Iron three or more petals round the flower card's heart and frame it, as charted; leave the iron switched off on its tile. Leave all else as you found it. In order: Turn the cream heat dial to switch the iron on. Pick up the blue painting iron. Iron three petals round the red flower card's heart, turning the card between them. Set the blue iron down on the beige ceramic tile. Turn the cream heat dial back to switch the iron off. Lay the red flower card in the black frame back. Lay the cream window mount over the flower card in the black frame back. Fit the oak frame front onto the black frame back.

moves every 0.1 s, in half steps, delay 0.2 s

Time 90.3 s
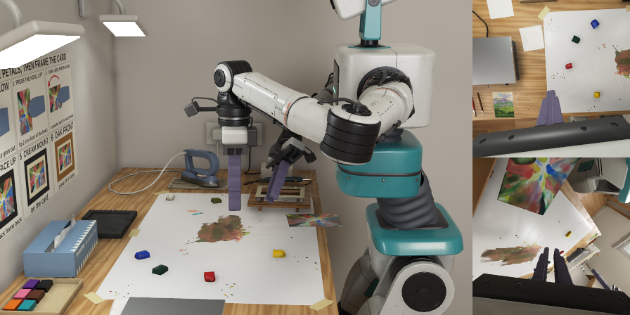C514 R523635666471560426546441434014e589574772 L499607562500600500497500600000e546556506

Re519526492
Re522528490
Re525532487
Re525536484
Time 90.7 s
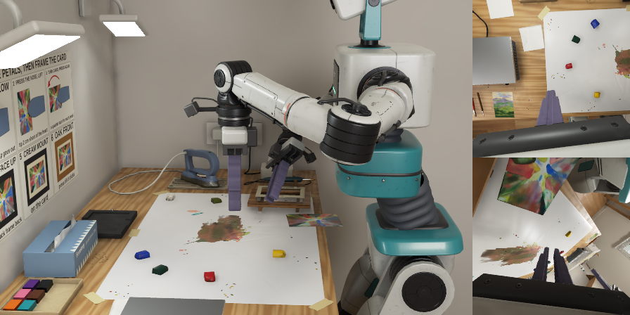C514 R523635666471560426546441434014e593580770 L499607562500600500497500600000e546556506

Re530544479
Re533550473
Re535552468
Re534556461
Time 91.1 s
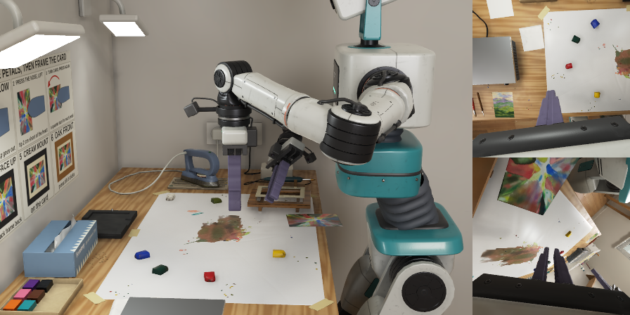C514 R523635666471560426546441434014e599589765 L499607562500600500497500600000e546556506

Re533558455
Re531558449
R502500504497502499503e539554442
R510498522483514498500e577528445
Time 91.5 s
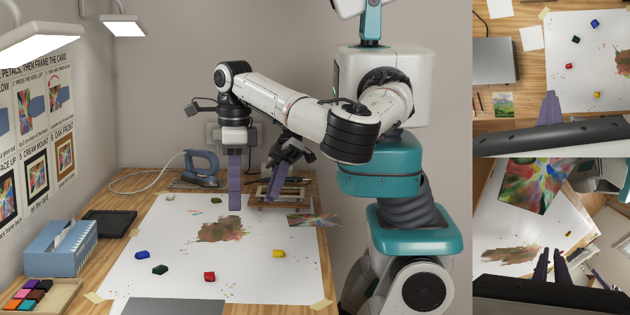C514 R523635666471560426546441434014e607602755 L499607562500600500497500600000e546556506

R519494544469526497500e615500443
R531494558460530494503e624480440
R559498568453526489500e619466434
R587500573448518483503e603460433
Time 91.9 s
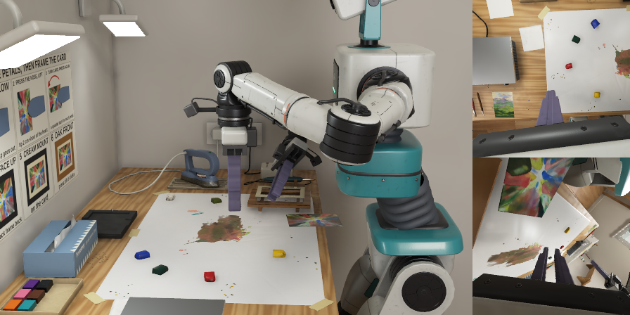C514 R526634672462548421536429440020e629603742 L499607562500600500497500600000e546556506

R608500569447508481500
R618500563450500479500
R621502560454494475500e528484476
R616508551458488473503e509510470
